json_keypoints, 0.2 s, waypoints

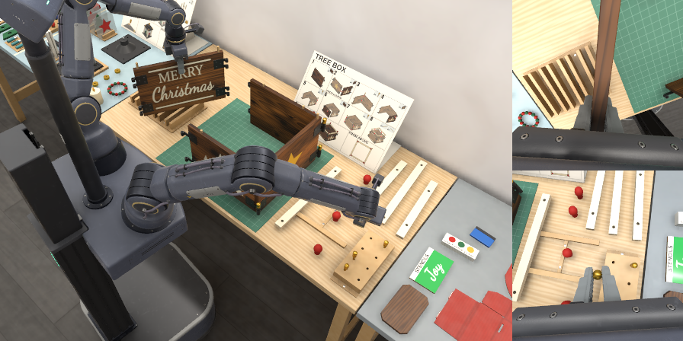R 530 -579 175, 45 18 -87, 38 -93 1, 13. L 476 260 252, 0 0 -100, -37 -93 0, 15. Base. Camera -237 -948 1313, 43 48 -77, 75 -66 1
{"right": {"points": [475.2, -600.3, 279.9, 523.5, -563.9, 175.0, 535.8, -594.0, 175.2]}, "left": {"points": [476.7, 260.0, 371.8, 469.9, 244.0, 251.8, 482.8, 276.5, 251.8]}, "base": [0.0, 0.0, 0.000]}

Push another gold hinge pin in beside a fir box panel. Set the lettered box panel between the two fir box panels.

{"right": {"points": [483.1, -549.8, 307.8, 525.9, -510.4, 202.3, 536.8, -527.2, 202.4]}, "left": {"points": [477.7, 252.5, 373.9, 471.7, 243.9, 253.9, 483.7, 260.2, 253.8]}, "base": [0.2, -0.1, 0.000]}
